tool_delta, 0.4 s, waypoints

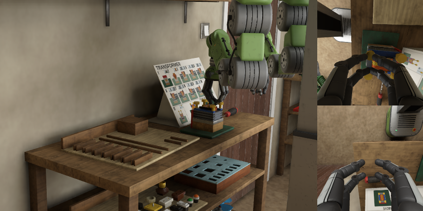R 489 401 2097, 0 100 0, -59 0 -81, 22, tips 18 -19 147, 18 19 147, -18 19 147, -18 -19 146. L 245 394 1827, 0 100 -1, -84 1 54, 9, tips 18 11 146, 18 -14 146, -18 -5 143, -18 6 143. Base. Camera 536, 0 22 97, 100 -2 0

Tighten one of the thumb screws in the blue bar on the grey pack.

R500500500500500500501t500499500i500500500m500500500r500500501 L507487501500500600491t500491496i500514495m500507496r500492496 B500500500
